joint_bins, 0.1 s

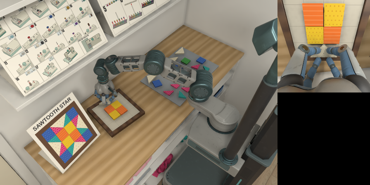R joints 2 -32 59 55 -1 67 -7, 678 252 47, 0 1 -100, 80 60 0, 31, tips 0 -26 157, 25 0 157, 0 25 157, -25 0 157. Torso joints 531. Base. Camera -102 852 1229, 43 -49 -76, -76 -65 -1

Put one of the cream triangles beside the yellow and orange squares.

128 128 128 128 128 128 128 59 128 128 128 128 128 128 128 128 128 128 128 128 128 128 128 128
